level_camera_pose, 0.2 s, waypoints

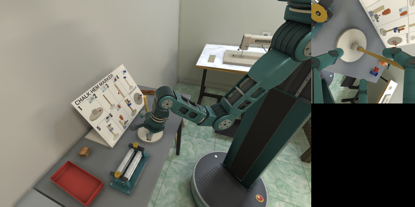R -52 531 498, -23 76 61, 22 -57 79, 89, tips 0 -54 153, 46 26 152, -46 26 152. Base. Camera 1462, -3 63 77, 100 5 0
R487633375477576561522443579089t500500500i500500500m500500500 B500500500

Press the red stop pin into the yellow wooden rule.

R486632374484568571532435569090i501500500m500501500
